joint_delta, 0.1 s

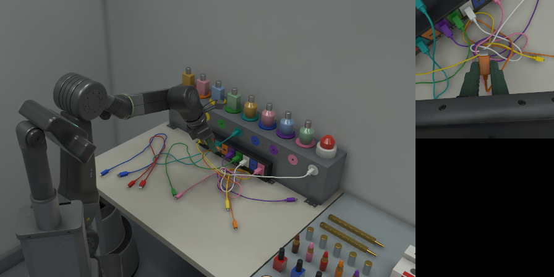R joints 48 20 86 -19 54 45, 321 -465 154, 4 -44 -90, -99 -10 0, 15. Torso joints 333. Base. Camera -969 -167 1068, 81 -18 -55, -20 -98 2

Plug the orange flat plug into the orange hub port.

R496523488568448320485
